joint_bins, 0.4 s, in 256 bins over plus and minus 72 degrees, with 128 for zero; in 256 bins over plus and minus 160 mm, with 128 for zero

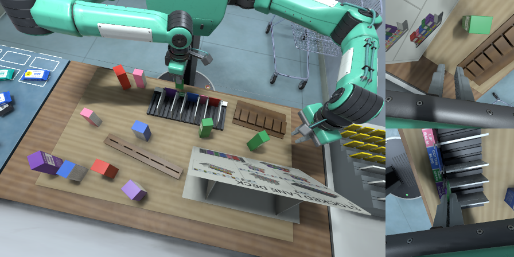R joints 106 22 -93 115 -76 86 12, 444 -7 175, 0 0 -100, 99 -17 0, 2. L joints 101 53 -92 82 95 -98 137, 655 397 196, 0 0 -100, -95 -30 0, 18. Torso joints 594. Base. Camera 876 19 728, -39 5 -92, -3 100 7

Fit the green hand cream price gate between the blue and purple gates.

122 125 123 131 120 123 133 0 128 128 128 128 128 128 128 41 128 128 128 128
